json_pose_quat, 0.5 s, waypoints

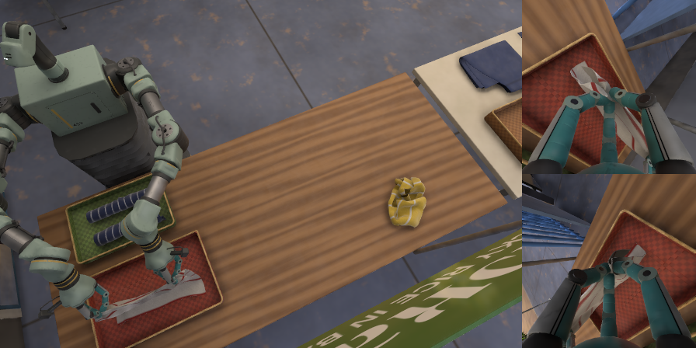R 781 -127 197, 61 0 -79, -79 0 -61, 4, tips 0 -4 147, 10 9 147, -10 6 145. L 779 114 195, 62 1 -79, 79 0 62, 1, tips 0 9 146, 0 -6 142, -9 -5 146. Base. Camera 933 341 1203, -34 16 -93, 41 91 1
{"right": {"position": [0.781, -0.127, 0.197], "rotation": [0.229, -0.669, 0.668, -0.231], "gripper": 0.004, "thumb": [0.000, -0.004, 0.147], "index": [0.010, 0.009, 0.147], "middle": [-0.010, 0.006, 0.145]}, "left": {"position": [0.779, 0.114, 0.195], "rotation": [0.229, 0.666, 0.670, 0.233], "gripper": 0.001, "thumb": [0.000, 0.009, 0.146], "index": [0.000, -0.006, 0.142], "middle": [-0.009, -0.005, 0.146]}, "base": [0.000, 0.000, 0.000]}

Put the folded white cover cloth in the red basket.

{"right": {"position": [0.706, -0.127, 0.125], "rotation": [0.154, -0.691, 0.690, -0.153], "gripper": 0.008, "thumb": [0.000, 0.015, 0.135], "index": [-0.012, -0.007, 0.131], "middle": [0.007, -0.004, 0.133]}, "left": {"position": [0.704, 0.114, 0.123], "rotation": [0.152, 0.689, 0.691, 0.156], "gripper": 0.006, "thumb": [0.000, -0.008, 0.136], "index": [-0.009, 0.005, 0.133], "middle": [0.012, 0.007, 0.131]}}
